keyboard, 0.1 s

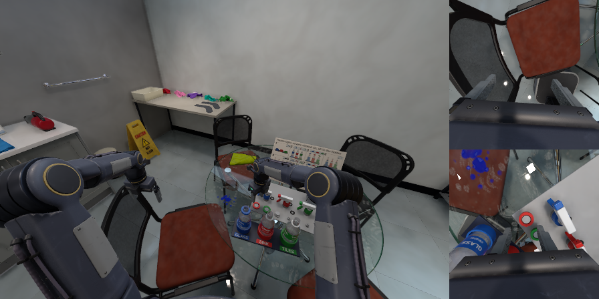R 173 662 503, 0 100 0, 81 0 58, 50. L -355 577 435, 0 100 0, 99 0 -13, 110. Base. Camera 759, 0 57 82, 100 0 0

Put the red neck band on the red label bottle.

R> d1 f11 w1
